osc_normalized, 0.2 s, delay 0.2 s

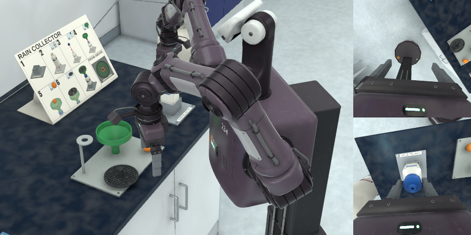R 43 -784 183, 0 0 -100, 74 67 0, 55. L 302 -60 379, 0 0 -100, 0 -100 0, 110. Base. Camera 572 1089 1319, -23 -79 -57, -96 29 -1

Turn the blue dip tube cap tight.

[0.000, 0.000, 0.000, 0.000, -0.002, 0.640, 0.01, 0.000, 0.000, 0.000, 0.000, 0.000, 0.000, -1.00, 0.000, 0.000, 0.000]
